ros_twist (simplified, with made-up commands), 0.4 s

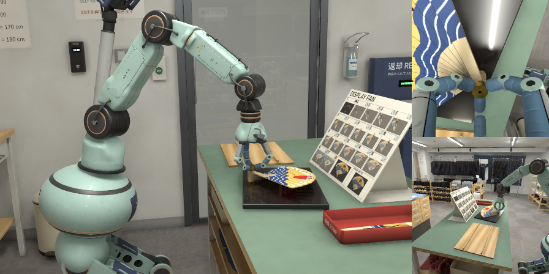R 406 -269 64, 0 0 -100, -90 43 0, 18, tips 0 -18 132, 15 8 132, -15 8 132. Base. Camera 115 -1495 452, 12 97 -22, 99 -13 -3

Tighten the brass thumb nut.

twist: {linear: {x: 0.000, y: 0.000, z: 0.000}, angular: {x: 0.00, y: 0.00, z: 0.20}}
gripper: {position: 0.017}
thumb: {thumb_x: 0.000, thumb_y: -0.013, thumb_z: 0.008}
index: {index_x: 0.016, index_y: 0.012, index_z: 0.013}
middle: {middle_x: -0.017, middle_y: 0.009, middle_z: 0.013}
cmd_vel: {linear: {x: 0.000, y: 0.000}, angular: {z: 0.000}}
